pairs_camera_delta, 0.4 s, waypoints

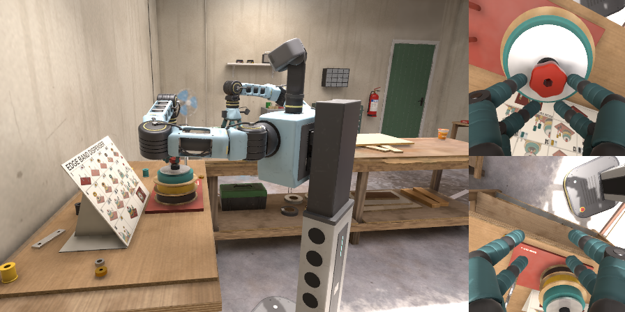R -10 -90 1305, -1 97 26, 51 23 -83, 50, tips 19 -33 131, 19 33 131, -19 32 131, -19 -33 131. L -256 11 1118, -1 97 26, 49 23 -84, 45, tips 19 31 131, 19 -31 131, -19 -16 128, -19 17 128. Base. Camera 1322, 2 -97 -26

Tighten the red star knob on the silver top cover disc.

R: position x=+0 y=+0 z=-1 rotation rx=-0.1 ry=+0.2 rz=-0.3 grip=-1 thumb thumb_x=+0 thumb_y=+0 thumb_z=+0 index index_x=+0 index_y=+0 index_z=+0 middle middle_x=+0 middle_y=-1 middle_z=+0 ring ring_x=+0 ring_y=+0 ring_z=+0 | L: position x=+15 y=+3 z=-9 rotation rx=+0.8 ry=-53.8 rz=-14.4 grip=+2 thumb thumb_x=+0 thumb_y=+1 thumb_z=+0 index index_x=+0 index_y=-1 index_z=+0 middle middle_x=+0 middle_y=-15 middle_z=+3 ring ring_x=+0 ring_y=+14 ring_z=+3 | base forward=+0 left=+0 turn_left=+0.0
